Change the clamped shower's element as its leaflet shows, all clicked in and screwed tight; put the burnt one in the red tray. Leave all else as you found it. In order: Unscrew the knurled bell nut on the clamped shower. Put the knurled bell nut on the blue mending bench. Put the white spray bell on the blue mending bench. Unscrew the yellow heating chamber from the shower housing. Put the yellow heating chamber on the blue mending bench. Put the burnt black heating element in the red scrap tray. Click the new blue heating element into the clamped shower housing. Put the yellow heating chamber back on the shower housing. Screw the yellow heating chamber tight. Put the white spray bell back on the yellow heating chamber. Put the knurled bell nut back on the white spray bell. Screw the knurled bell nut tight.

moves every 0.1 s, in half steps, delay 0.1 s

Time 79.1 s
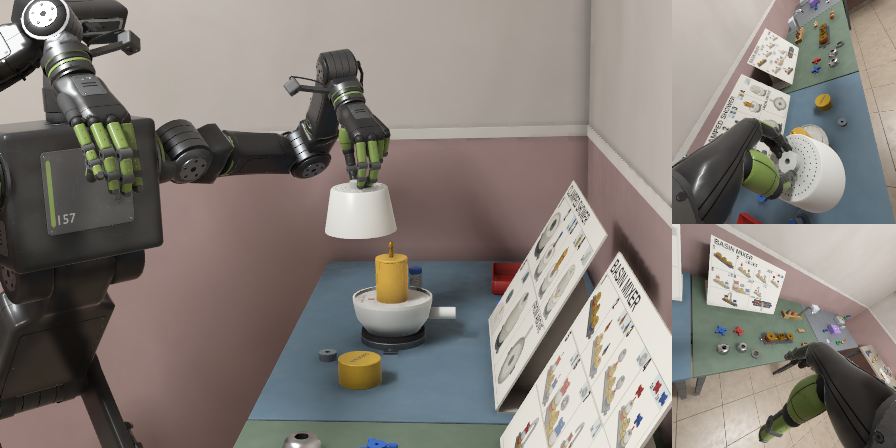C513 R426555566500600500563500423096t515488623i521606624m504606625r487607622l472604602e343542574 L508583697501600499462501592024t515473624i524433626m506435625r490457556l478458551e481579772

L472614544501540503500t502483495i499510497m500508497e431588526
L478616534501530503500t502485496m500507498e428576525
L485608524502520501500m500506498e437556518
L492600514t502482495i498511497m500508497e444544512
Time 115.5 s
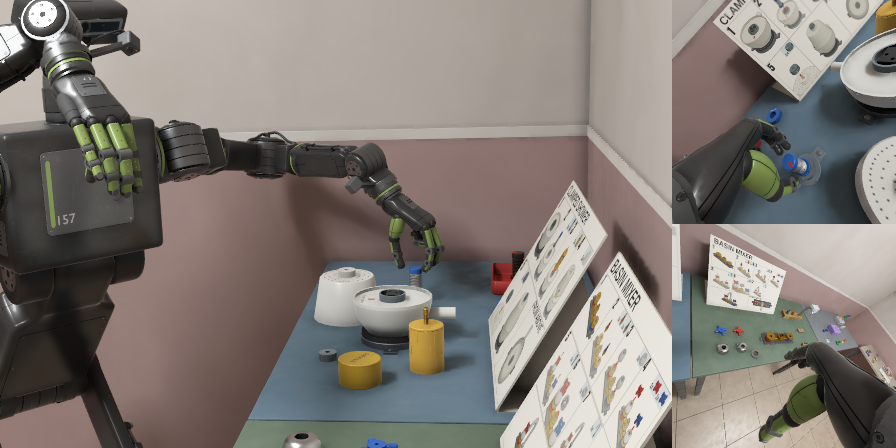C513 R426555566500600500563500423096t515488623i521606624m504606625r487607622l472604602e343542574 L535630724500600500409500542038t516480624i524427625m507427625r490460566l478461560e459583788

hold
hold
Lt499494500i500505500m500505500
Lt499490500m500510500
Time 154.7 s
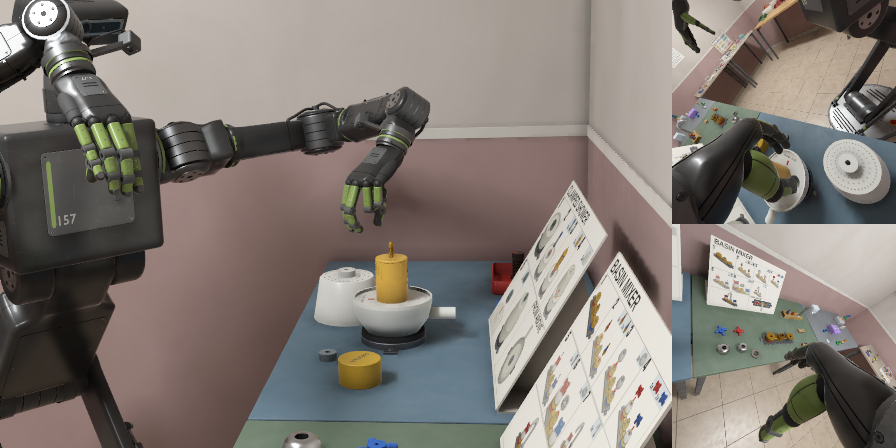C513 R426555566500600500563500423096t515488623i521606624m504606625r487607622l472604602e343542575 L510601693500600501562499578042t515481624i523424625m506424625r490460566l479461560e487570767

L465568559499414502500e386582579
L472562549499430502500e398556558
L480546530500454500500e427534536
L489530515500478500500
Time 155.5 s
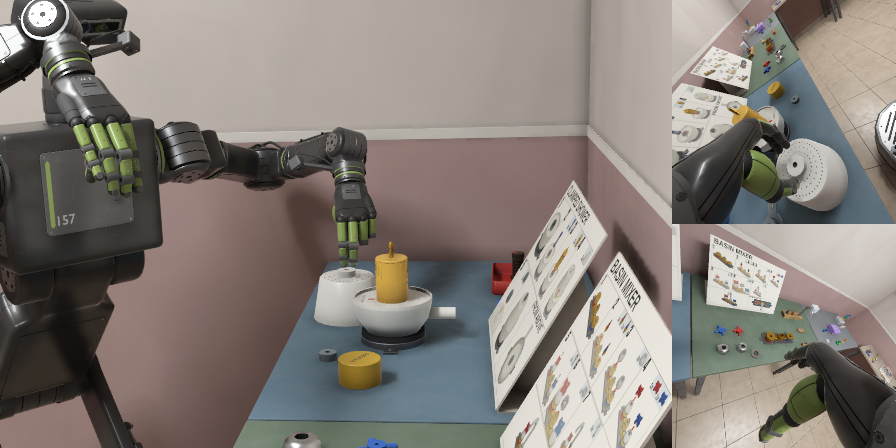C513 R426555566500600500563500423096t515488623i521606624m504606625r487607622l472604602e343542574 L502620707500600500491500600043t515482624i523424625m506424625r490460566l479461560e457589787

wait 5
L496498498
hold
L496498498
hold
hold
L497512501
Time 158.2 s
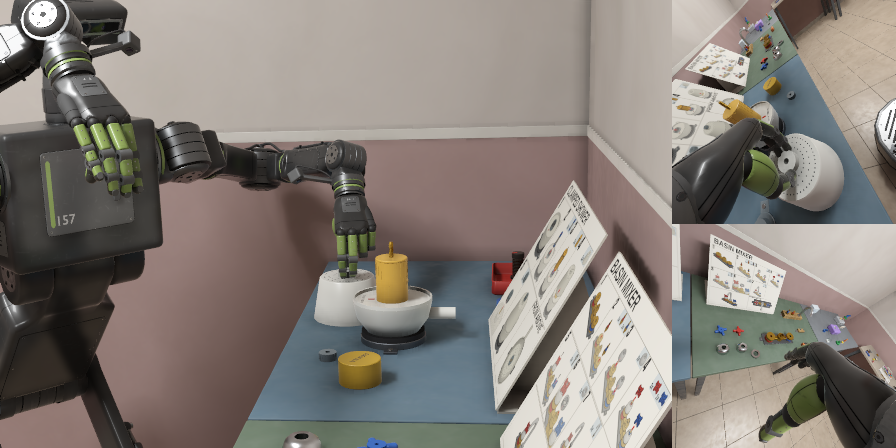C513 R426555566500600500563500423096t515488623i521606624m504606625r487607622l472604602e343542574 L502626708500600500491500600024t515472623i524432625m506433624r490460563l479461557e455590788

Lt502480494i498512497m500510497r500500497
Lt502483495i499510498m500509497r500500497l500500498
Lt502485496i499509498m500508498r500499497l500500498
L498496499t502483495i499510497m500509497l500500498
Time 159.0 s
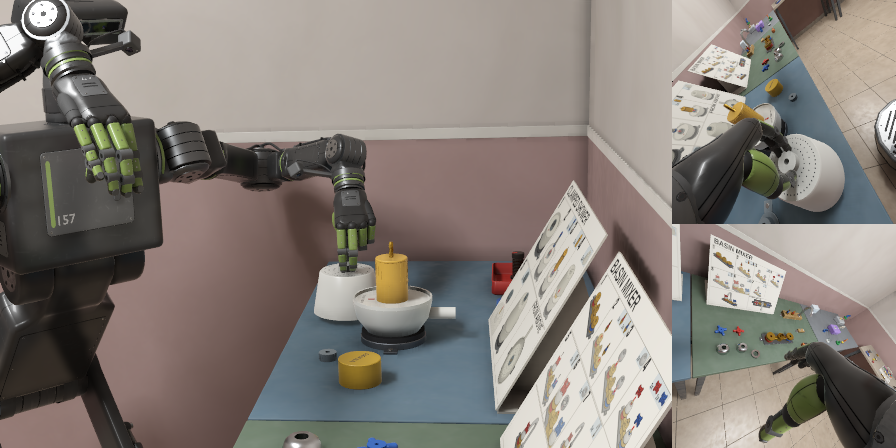C513 R426555566500600500563500423096t515488623i521606624m504606625r487607622l472604602e343542574 L502622708500600500491500600025t515473624i523432625m506433625r490459557l478459552e456590788

L504396486500490500500t502482495i499510498m500508497l500499499e540478485
L508386477500484500500t502479493i498511497m500509496r499499499e554472476
L515384467502474501500t502477493i498512497m500511496e567460468
L519388456502466501500r500499499e572452462
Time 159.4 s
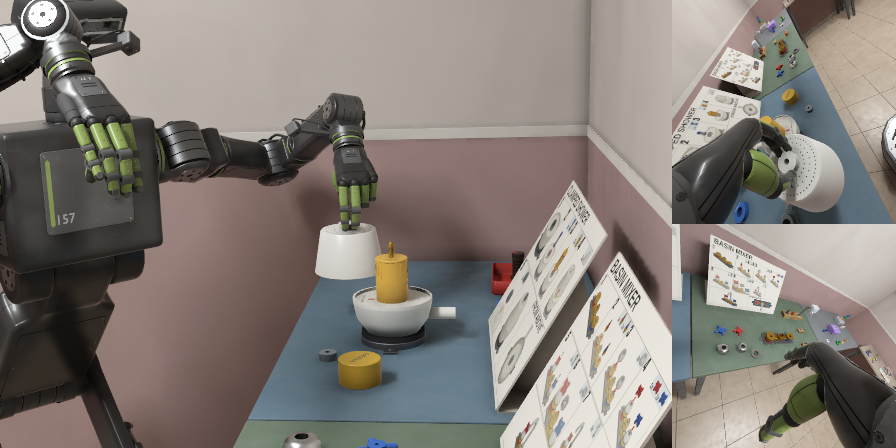C513 R426555566500600500563500423096t515488623i521606624m504606625r487607622l472604602e343542574 L503599704500600500482500598025t515473624i523432625m506433625r490458556l478458551e464586785

L524394445500458500500m500510496
L529406434500450500500
L539436417500434500500
L546464402501422498500
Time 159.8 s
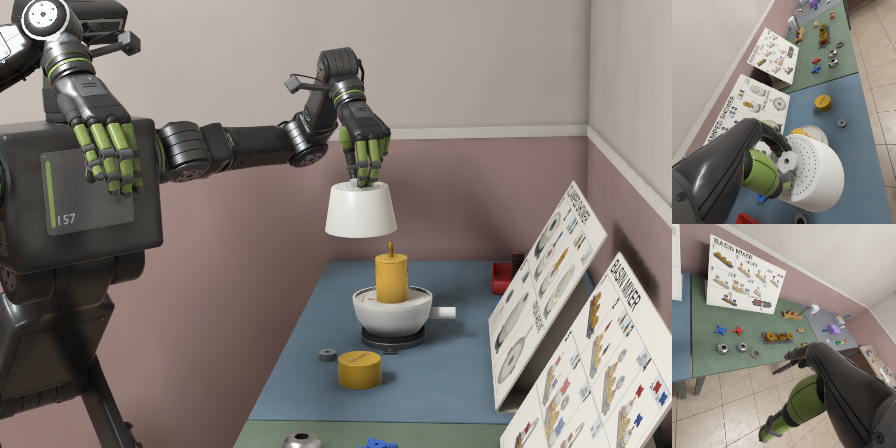C513 R426555566500600500563500423096t515488623i521606624m504606625r487607622l472604602e343542574 L510578692499600500450499587025t515472624i523432625m506433625r490457556l478458551e480574775

L547492398499418497500
L544516406499424497500
L529554440499452497500
L511584476499478497500e503504493
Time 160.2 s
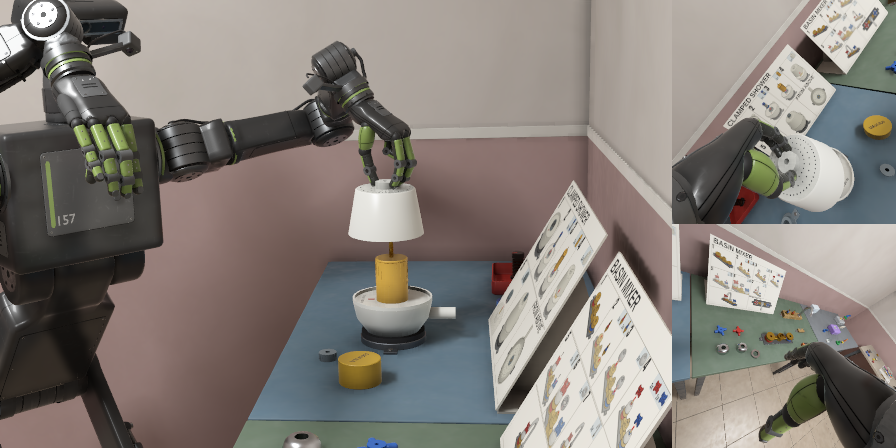C513 R426555566500600500563500423096t515488623i521606624m504606625r487607622l472604602e343542574 L520579671499600500412499547025t515472624i523432625m506433625r490457556l478458551e494561755

L499586502
L495568507
L497546503
L498526499
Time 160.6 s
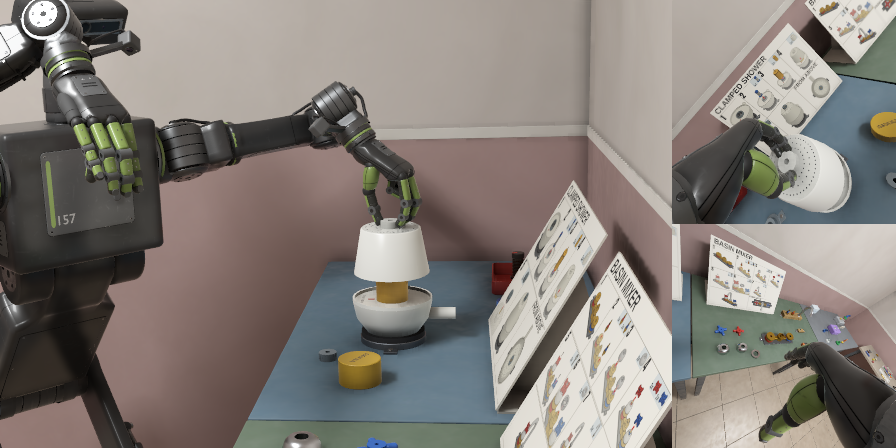C513 R426555566500600500563500423096t515488623i521606624m504606625r487607622l472604602e343542574 L521596670500600500409500542025t515472624i523432625m506433625r490457556l478458551e494563756

L498512499
L496504500
hold
L497498501
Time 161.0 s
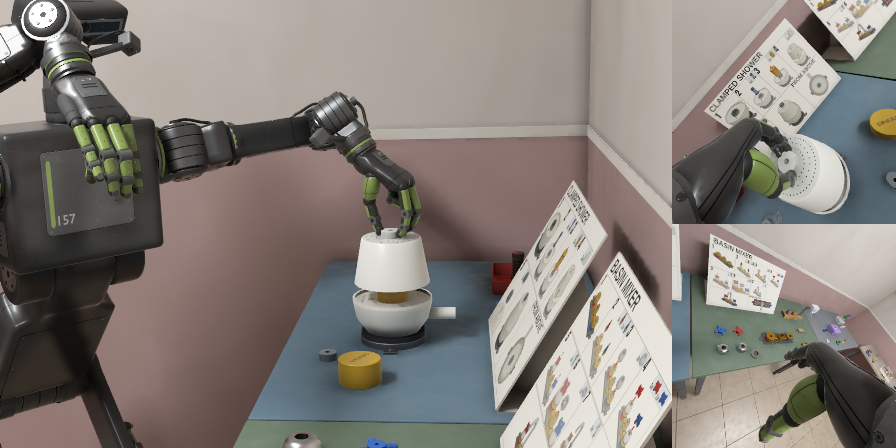C513 R426555566500600500563500423096t515488623i521606624m504606625r487607622l472604602e343542574 L521599670500600500409500542025t515472624i523432625m506433625r490457556l478458551e494564756

hold
hold
hold
L497500503499500502500
L496502505497500501500
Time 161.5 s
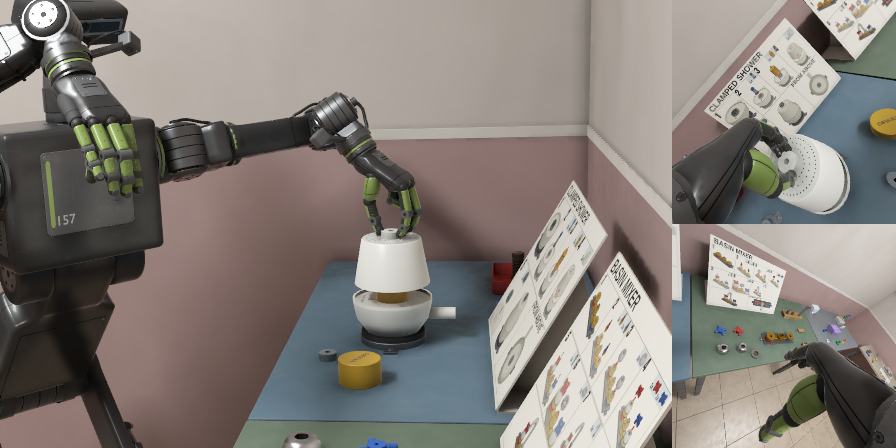C513 R426555566500600500563500423096t515488623i521606624m504606625r487607622l472604602e343542574 L521599670500600500409500542025t515472624i523432625m506433625r490457556l478458551e494564756

L497504503
L496504500
L496506500
L497506501
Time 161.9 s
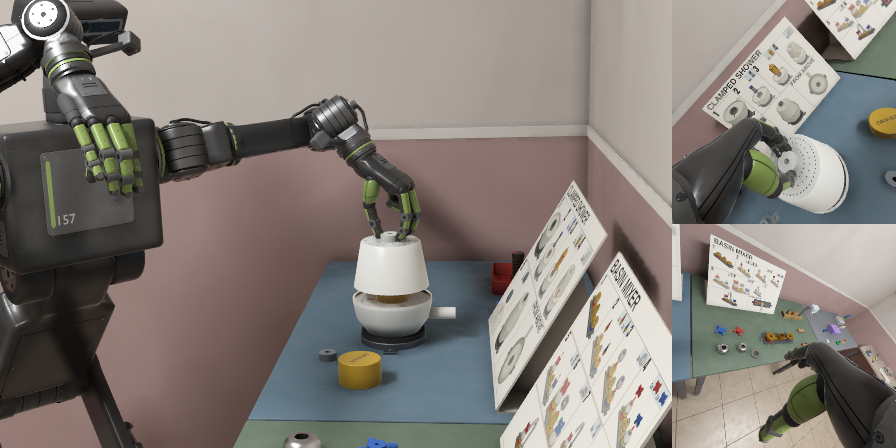C513 R426555566500600500563500423096t515488623i521606624m504606625r487607622l472604602e343542574 L521600670500600499409500542025t515472624i523432625m506433625r490457556l478458551e493564757

L497504501
hold
hold
Lt503478493i498513496
hold
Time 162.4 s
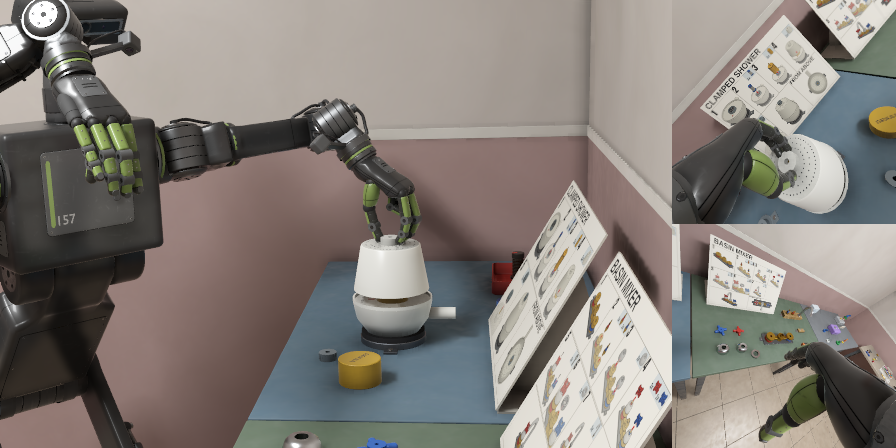C513 R426555566500600500563500423096t515488623i521606624m504606625r487607622l472604602e343542574 L521602671500600499409500542025t515472624i523432625m506433625r490457556l478458551e493565758

hold
L498504499
L498512499
L498512499
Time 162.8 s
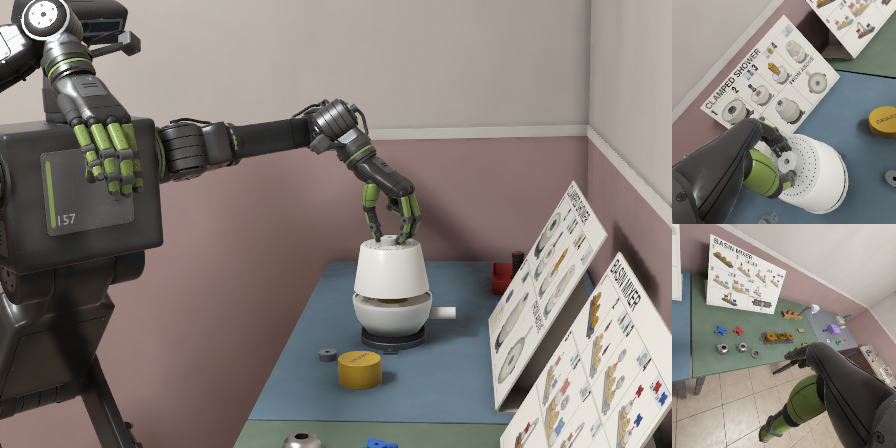C513 R426555566500600500563500423096t515488623i521606624m504606625r487607622l472604602e343542574 L521602670500600499409500542025t515472624i523432625m506433625r490457556l478458551e493565757

L497508501
L497504501
hold
L496500500
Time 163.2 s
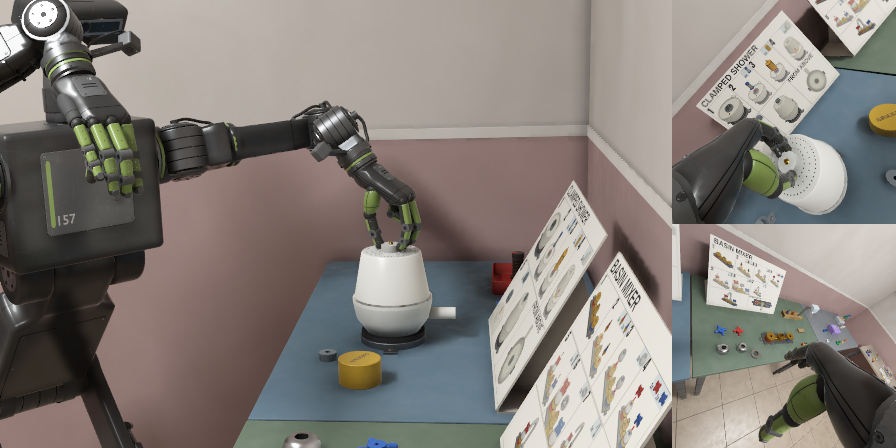C513 R426555566500600500563500423096t515488623i521606624m504606625r487607622l472604602e343542574 L521605670500600499409500542025t515472624i523432625m506433625r490457556l478458551e493565758

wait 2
L498498499
L498500499
L497500501
L497502501
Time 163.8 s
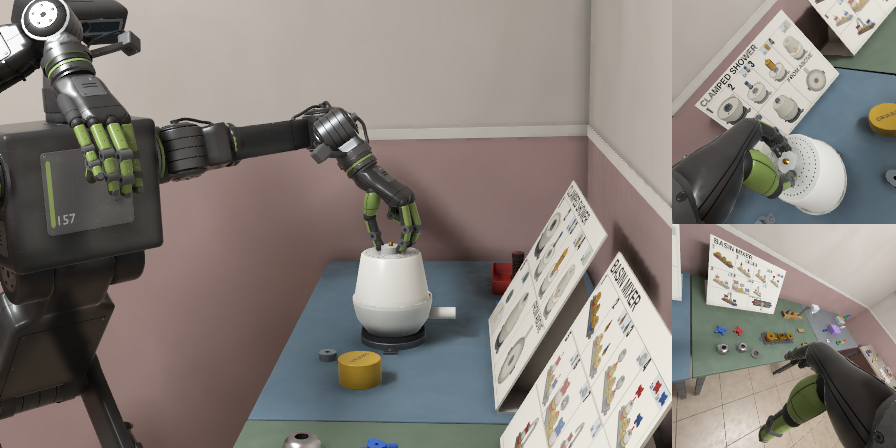C513 R426555566500600500563500423096t515488623i521606624m504606625r487607622l472604602e343542574 L521606670500600499409500542025t515473624i523433625m506433625r490457556l478458551e493565758

hold
L496502500
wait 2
L496498498501500498500
L496492498
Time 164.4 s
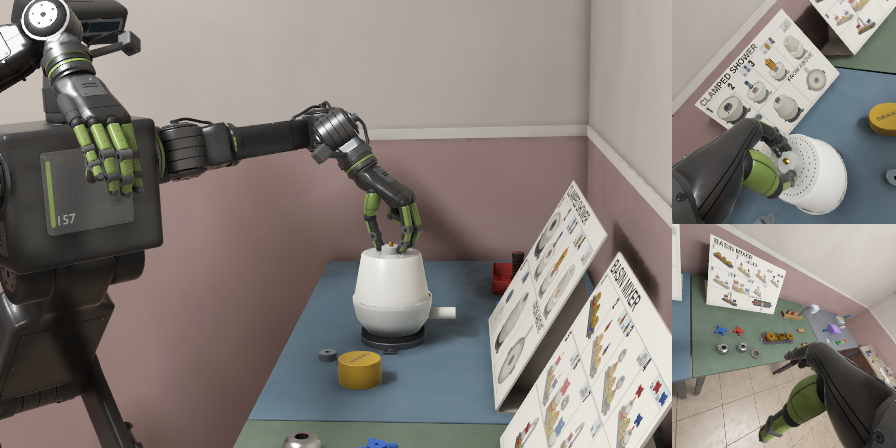C513 R426555566500600500563500423096t515488623i521606624m504606625r487607622l472604602e343542574 L521606671500600499409500542025t515472624i523432625m506433625r490457556l478458551e493566758

L496492500
L497492501
L497494501
hold
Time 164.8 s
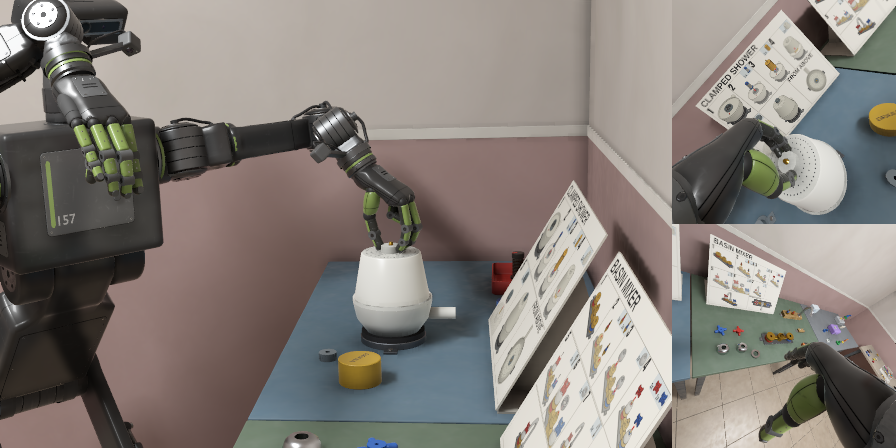C513 R426555566500600500563500423096t515488623i521606624m504606625r487607622l472604602e343542574 L521605670500600499409500542025t515472624i523432625m506433625r490457556l478458551e493565758

hold
L497498501
hold
L497500501
hold
L497500501
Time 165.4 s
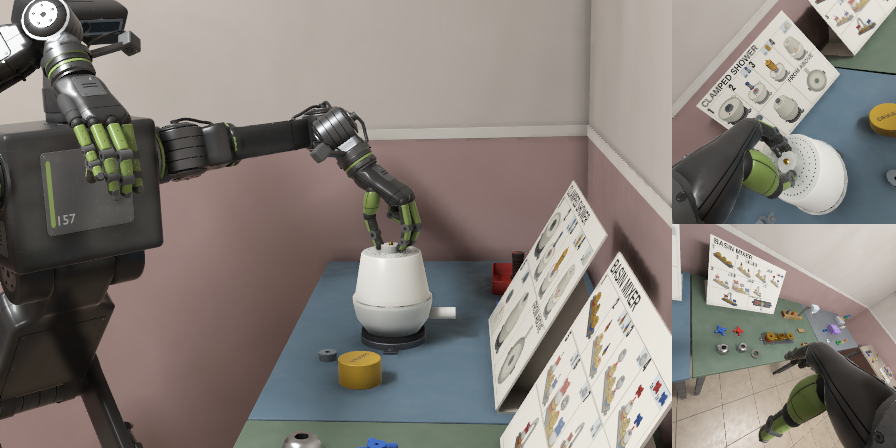C513 R426555566500600500563500423096t515488623i521606624m504606625r487607622l472604602e343542574 L521605670500600499409501542025t515472624i523432625m506433625r490457556l478458551e493565758

L497500501
L496502498
L496502498
hold
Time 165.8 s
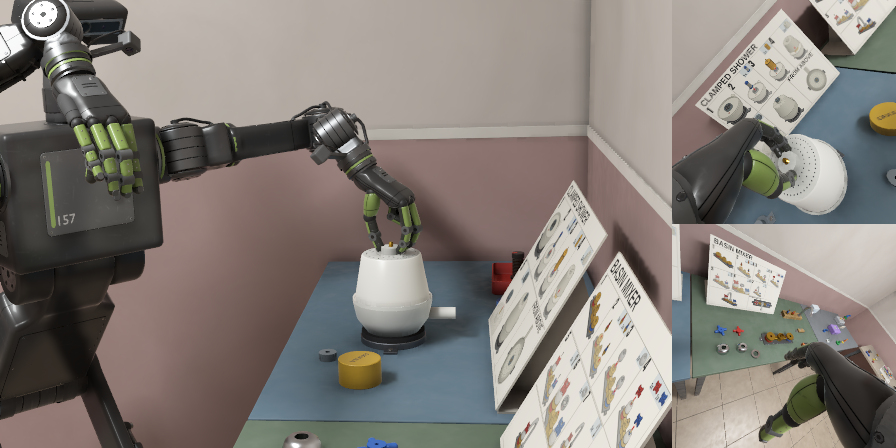C513 R426555566500600500563500423096t515488623i521606624m504606625r487607622l472604602e343542574 L521606670500600499409501542025t515472624i523432625m506433625r490457556l478458551e493566758

hold
L497496501
Lt501478493i499513496m500510497
hold
hold
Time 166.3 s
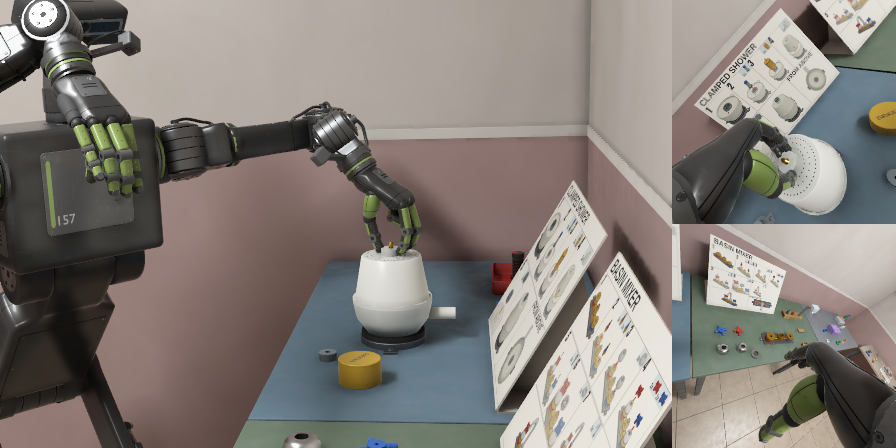C513 R426555566500600500563500423096t515488623i521606624m504606625r487607622l472604602e343542574 L521606670500600499409501542025t515472624i523433625m506433625r490457556l478458551e493566758

L497498501
L497500501502500501500
hold
Lt503483495i499509497m499508497
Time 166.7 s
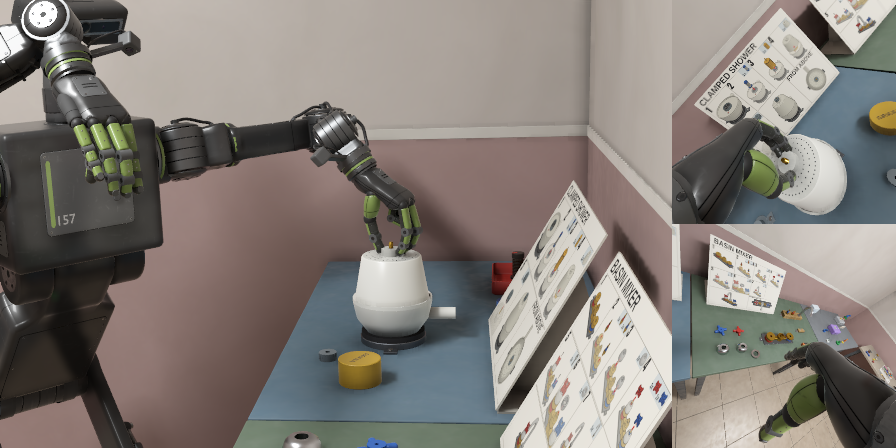C513 R426555566500600500563500423096t515488623i521606624m504606625r487607622l472604602e343542574 L521607671500600500409500542025t514472624i524433625m506433625r490457556l478458551e493566758

L498498499t501494499i500503499m500503499
Lt500501500i500499500m500499500
Lt500503500i500497500m500497500
Lt500504500i500495500m500495500
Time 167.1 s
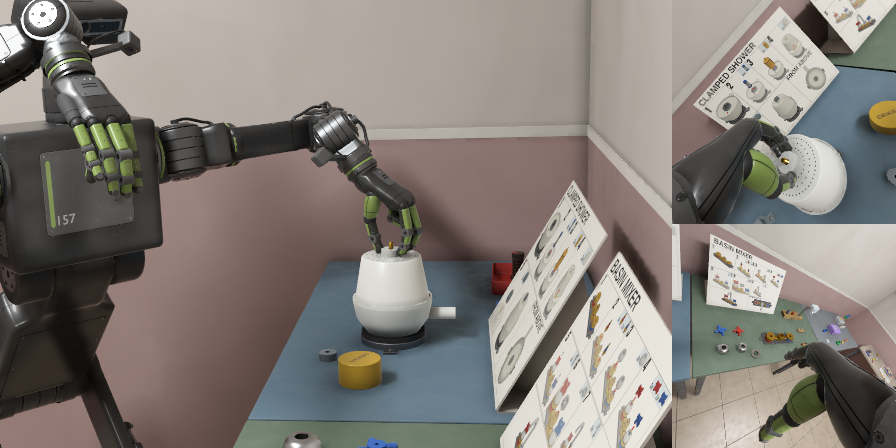C513 R426555566500600500563500423096t515488623i521606624m504606625r487607622l472604602e343542574 L521607670500600500409500542028t514474624i524431625m506432625r490457556l478458551e493566757

Lt501508500i499492500m500492500r500502504l501502504
Lt501508500i499495500m500494500l500501503
Lt501508500m500497500r500502507l501502506
L497494501t501503500l500501503
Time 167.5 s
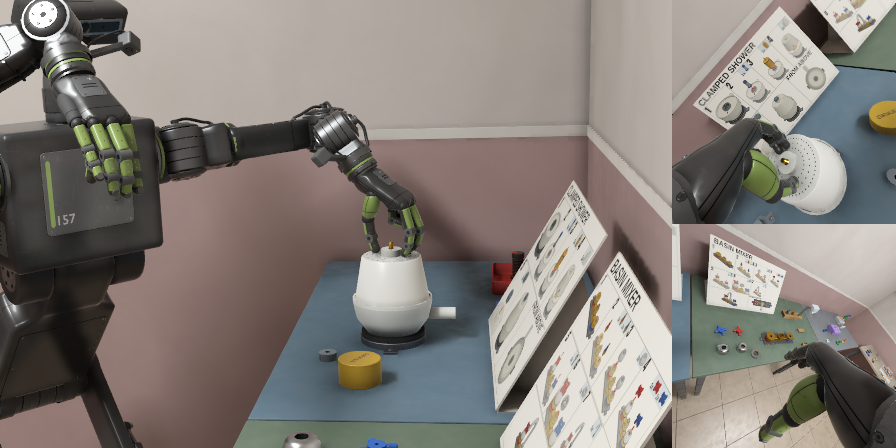C513 R426555566500600500563500423096t515488623i521606624m504606625r487607622l472604602e343542574 L521607670500600500409500542043t514482624i524424625m506425625r490459559l478460554e493566757

L497480501t501499500r500500504l500500503
L493462497500496500500r500500502l500500502
L471452481500480500500t500498500r500500502
L445454460500458500500r500500502l501500501
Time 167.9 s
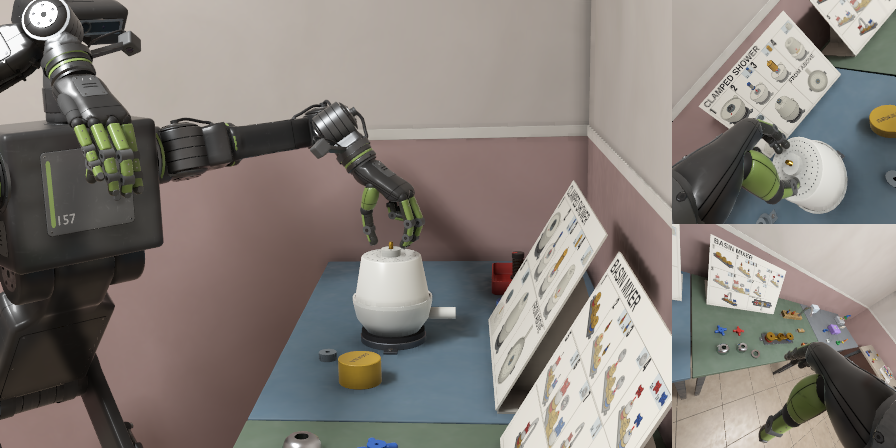C513 R426555566500600500563500423096t515488623i521606624m504606625r487607622l472604602e343542574 L520602670499600500408500539043t515483624i523424625m506424625r490460565l478461558e494565757

L420472438501438498500l501500501e541450372
L403496427502424501500e535444332
L402520426502422501500e515436323
L413544435503430499500e493438337
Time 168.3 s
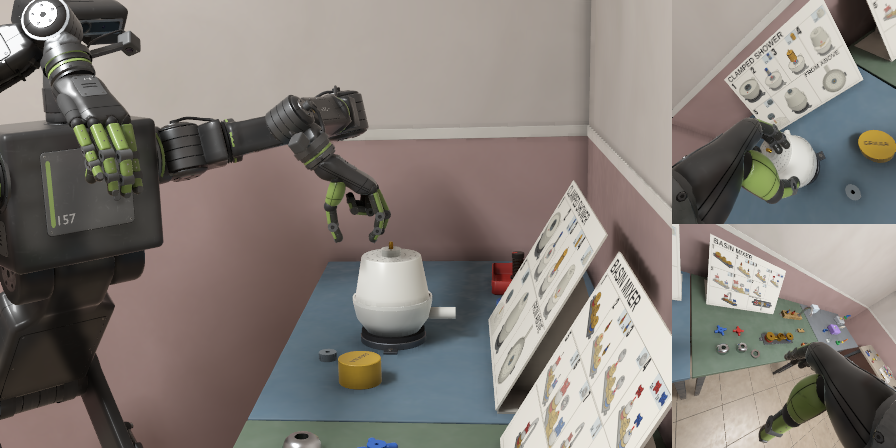C513 R426555566500600500563500423096t515488623i521606624m504606625r487607622l472604602e343542574 L503598656499600499400499493043t515482624i523424625m506424625r490460566l479461559e501556732

L443576461501454498500e483456385
L470606484500476500500e489494427
L486616496499488502500e500530452
L492612499499494502500e503548460
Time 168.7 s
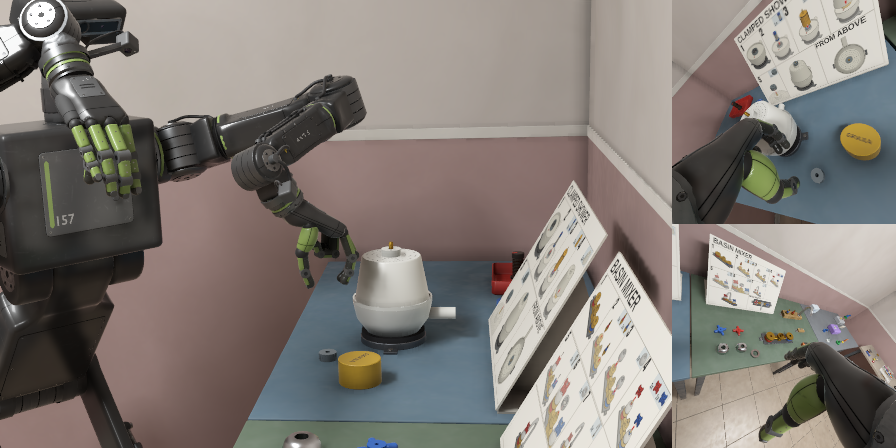C513 R426555566500600500563500423096t515488623i521606624m504606625r487607622l472604602e343542574 L493617648500600500407500464043t515482624i523424625m506424625r490460566l479461559e500547706

L495596498500496500500
L495576498
L496548498
L497526501e504526500
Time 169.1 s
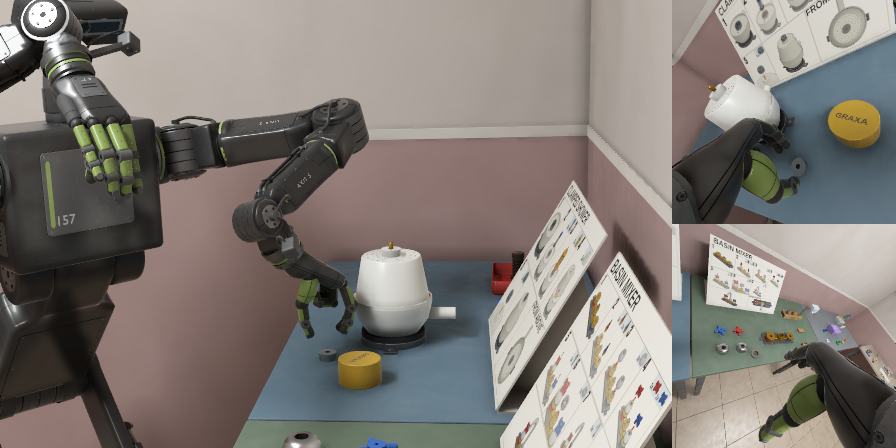C513 R426555566500600500563500423096t515488623i521606624m504606625r487607622l472604602e343542575 L492636647500600501408500461043t515482624i523424625m506424625r490460566l479461559e500557699

L497512503
L499506502
L500502500
hold
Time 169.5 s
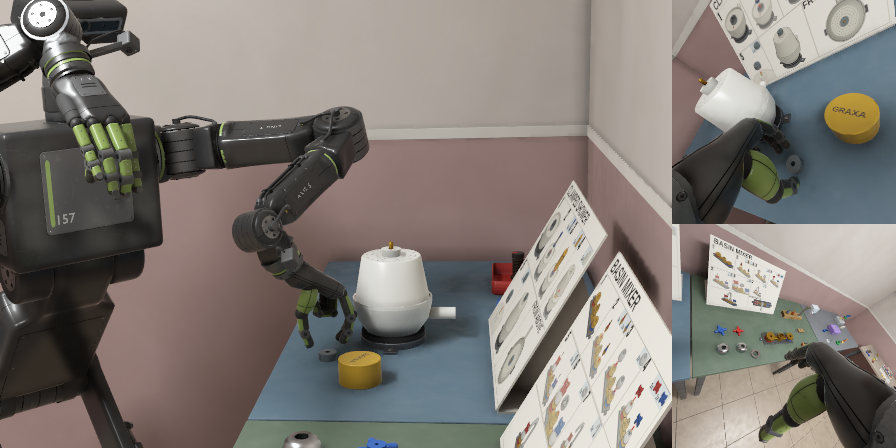C513 R426555566500600500563500423096t515488623i521606624m504606625r487607622l472604602e343542574 L492639647500600501408500461043t515482624i523424625m506424625r490460566l479461559e501561698

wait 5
L499498502
hold
hold
L499512502
L501526503
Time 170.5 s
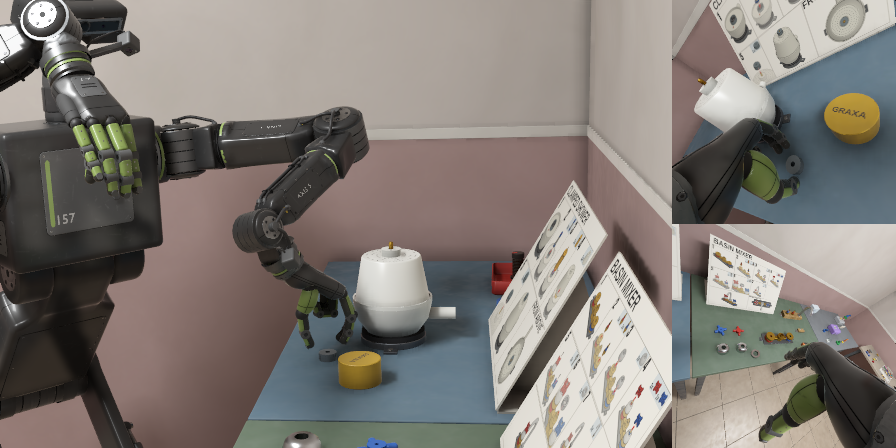C513 R426555566500600500563500423096t515488623i521606624m504606625r487607622l472604602e343542574 L492639647500600500408500461043t515482624i523424625m506424625r490460566l479461559e501561698

L501528503
L499520502
L497510501
hold
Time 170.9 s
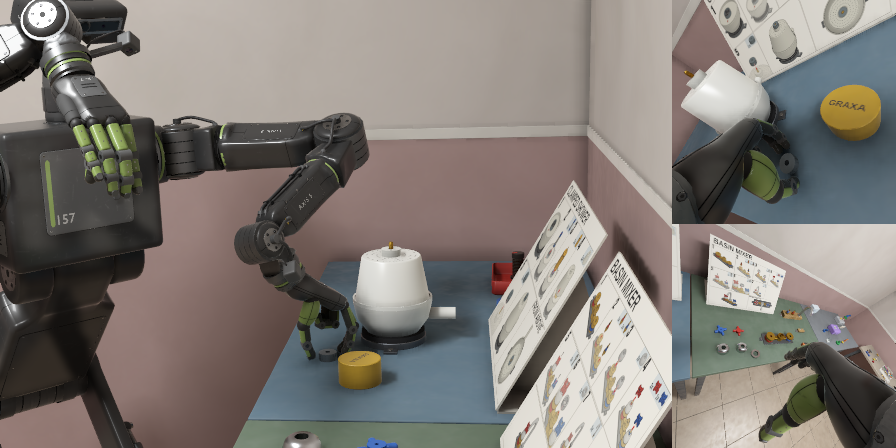C513 R426555566500600500563500423096t515488623i521606624m504606625r487607622l472604602e343542574 L493645647500600501408500462043t515482624i523424625m506424625r490460566l479461559e501564697

hold
Lt500495500i500505500m500506500
Lt500496500i500501500m500502500
Lt501481497i499508499m500508498r500500498l500500499
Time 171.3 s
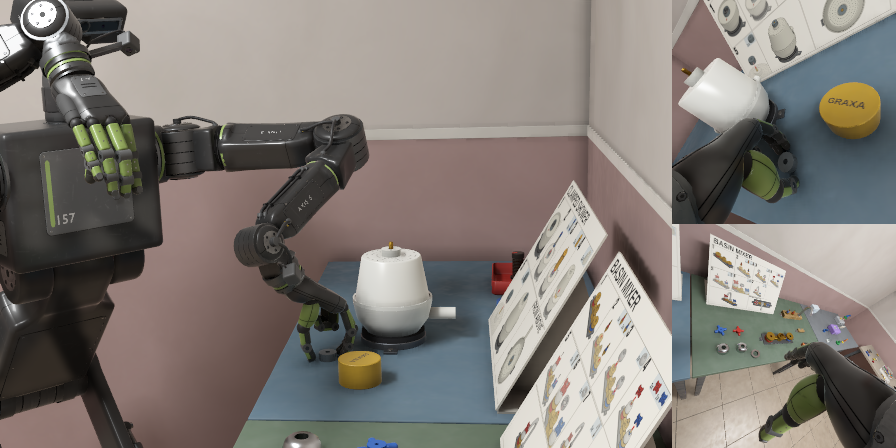C513 R426555566500600500563500423096t515488623i521606624m504606625r487607622l472604602e343542574 L492645648500600501408500462037t515480624i523427625m506428625r490460566l479461559e501565697

Lt500497500i500504500m500505500r499500500l500500501
Lt500499501r500500501l500500501
Lt500497500m500501500r500500501
Lt502477492i499509497m500509496r500500497l500500498
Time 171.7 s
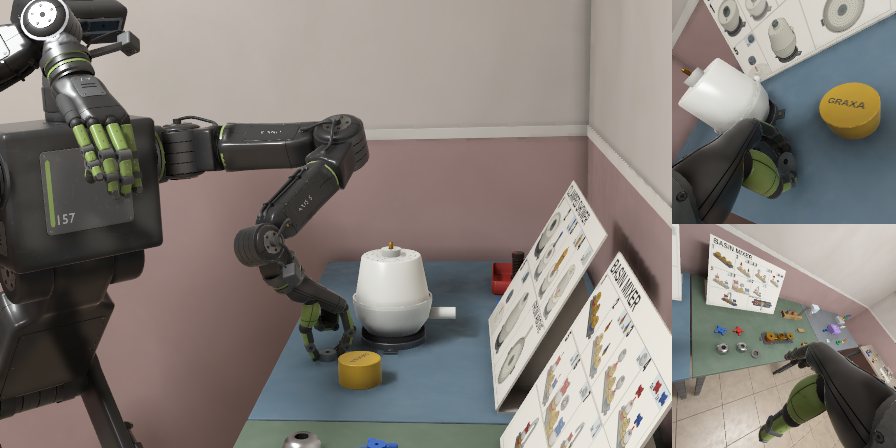C513 R426555566500600500563500423096t515488623i521606624m504606625r487607622l472604602e343542574 L492645648500600501408500461027t515474624i523431625m506432625r490460566l479461560e501565697

L499498502t504462482i498518494m499517492
Lt503469486i498516495r500500497l501500497
Lt503470487i498518495m500518493r500500497l501499497
Lt502472488
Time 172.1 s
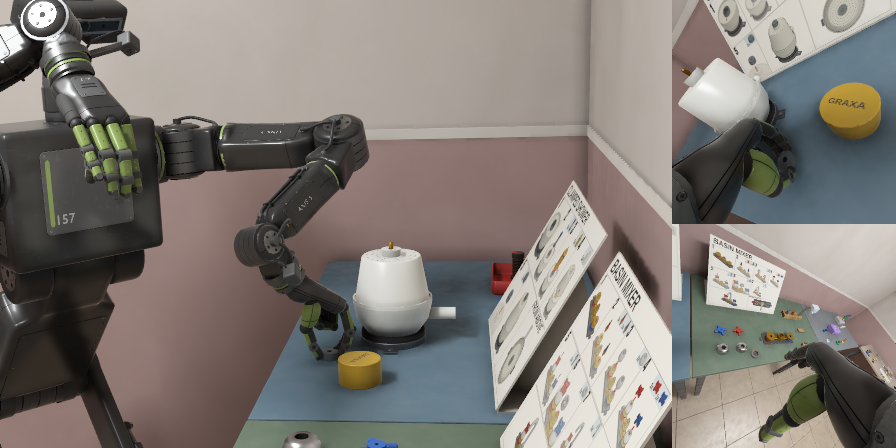C513 R426555566500600500563500423096t515488623i521606624m504606625r487607622l472604602e343542574 L492645648500600501408500461021t516468623i523432624m505432624r490460563l479461557e501565697

Lt502474489i498516495m500516494r500500497l500500498
Lt501478492i498512497m500512496r500500497l500500498
L499494502t500485495i499508498m500508497l500500498
L499482502t500487496i499507498m500507497r500499497l500499498
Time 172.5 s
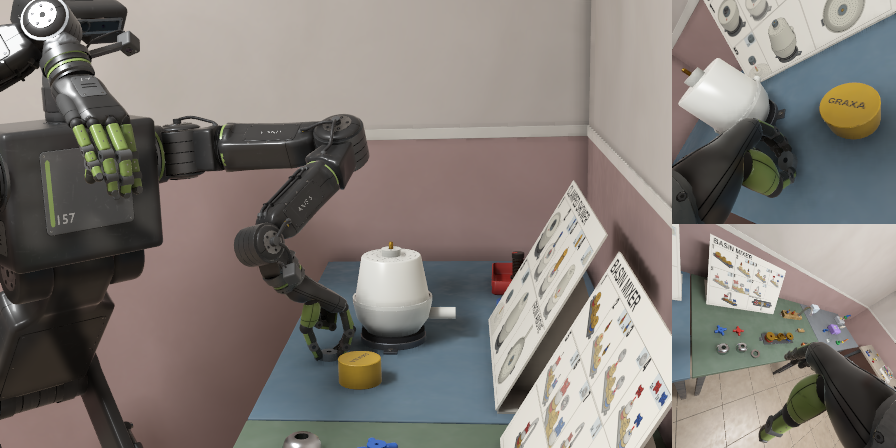C513 R426555566500600500563500423096t515488623i521606624m504606625r487607622l472604602e343542574 L492645648500600501408500461021t516469623i524433625m506433625r490460559l479460554e501565697

L499466502t500490497i499506498m500506498l500499498
L497438501t500491498i499505499m500507498
L500412500t500489497r500499499l500499499e499452517
L500392500500498500500t501483495i499508498m500509497e496438520
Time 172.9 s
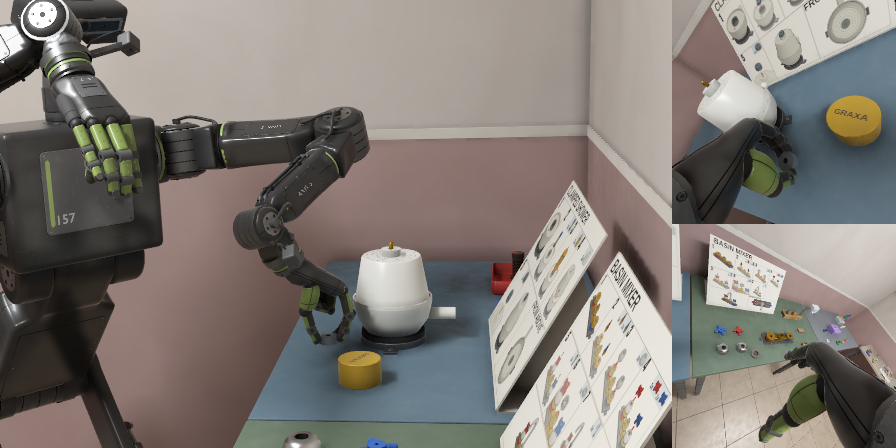C513 R426555566500600500563500423096t515488623i521606624m504606625r487607622l472604602e343542574 L492636648500600500408500462023t515471624i524433625m506433625r490459557l478459552e501561699

L499378502t501480493i499509497m499510496r500499499e492434523
L499372502i498510497m499511496r499499499e482414521
L506376507500492500500t501481494i498509498e471400520
L530398522500462500500e471416520
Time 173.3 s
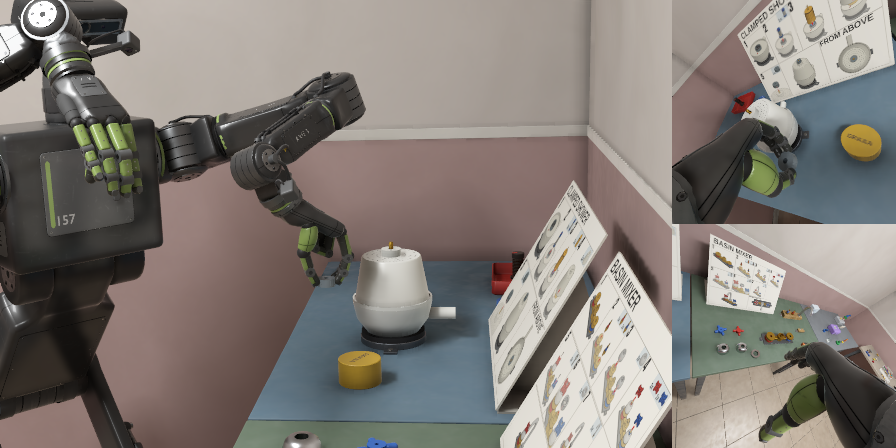C513 R426555566500600500563500423096t515488623i521606624m504606625r487607622l472604602e343542575 L493610648500600500408500460022t515470624i524433625m506433625r490458556l478458551e499546704

L554424541500430500500e480448520
L572456554502408501500e487470514
L581480560503398499500t501483495m500509497r500499500e498492510
L579490559501398498500t501484495i499508498e507512510
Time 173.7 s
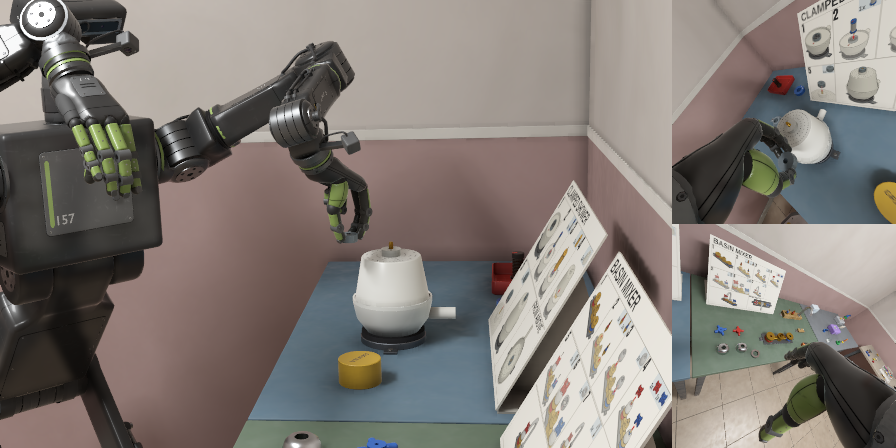C513 R426555566500600500563500423096t515488623i521606624m504606625r487607622l472604602e343542574 L505596657499600500443499418022t515470624i523433625m505433625r489458556l478458551e494532709

L572494556501404498500t501485495e509518509
L558502547501422498500t501486496i499507498m501508497e507514503
L545508537501442498500e505510498
L523514521501468498500
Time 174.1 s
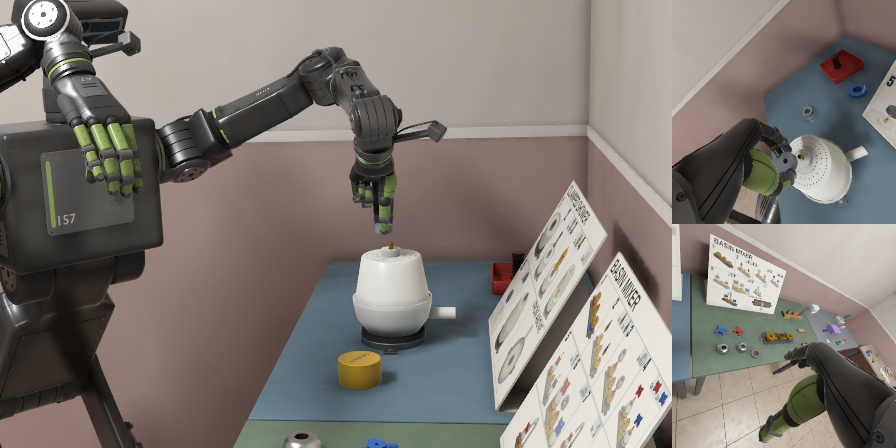C513 R426555566500600500563500423096t515488623i521606624m504606625r487607622l472604602e343542574 L519596668500600500504500400022t515470624i523434625m506433625r490457556l478458551e496535711

L506516507
L498512499m500508498
L496506498500500500500
hold
